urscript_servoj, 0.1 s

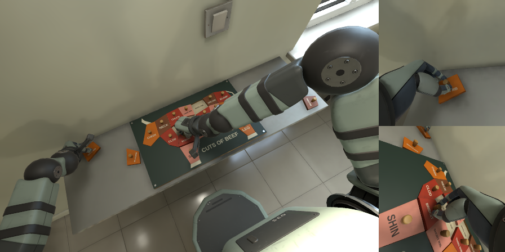R joints 130 -7 39 109 21 14 -8, 477 52 37, 0 2 -100, 87 48 1, 4, tips 13 27 105, 14 49 106, 6 37 60, -9 34 53. L joints 100 61 69 84 48 20 -26, 603 416 28, 18 -21 -96, -77 -64 0, 6, tips 12 -26 105, 13 -53 106, 5 -37 62, -8 -34 55. Torso joints 726. Base. Camera 231 108 649, 40 -13 -91, -44 -90 -6
servoj([2.2766, -0.1261, 0.6721, 1.9025, 0.3580, 0.2409, -0.1350]) # right
rq_move(244) # right
set_thumb([0.013, 0.027, 0.105]) # right
set_index([0.014, 0.049, 0.106]) # right
set_middle([0.006, 0.037, 0.060]) # right
set_ring([-0.009, 0.034, 0.053]) # right
servoj([1.7534, 1.0657, 1.2008, 1.4592, 0.8367, 0.3480, -0.4605]) # left
rq_move(235) # left
set_thumb([0.012, -0.026, 0.105]) # left
set_index([0.013, -0.053, 0.106]) # left
set_middle([0.005, -0.037, 0.062]) # left
set_ring([-0.008, -0.034, 0.055]) # left
set_torso([0.726])
set_base([0.000, 0.000, 0.0000])

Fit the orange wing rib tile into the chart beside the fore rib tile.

servoj([2.2672, -0.1303, 0.6680, 1.9033, 0.3560, 0.2531, -0.1344]) # right
rq_move(255) # right
set_thumb([0.013, 0.028, 0.104]) # right
set_index([0.014, 0.048, 0.106]) # right
servoj([1.7515, 1.0667, 1.1996, 1.4608, 0.8321, 0.3498, -0.4606]) # left
rq_move(255) # left
set_thumb([0.013, -0.031, 0.105]) # left
set_index([0.014, -0.046, 0.106]) # left
set_base([0.000, 0.000, -0.0001])
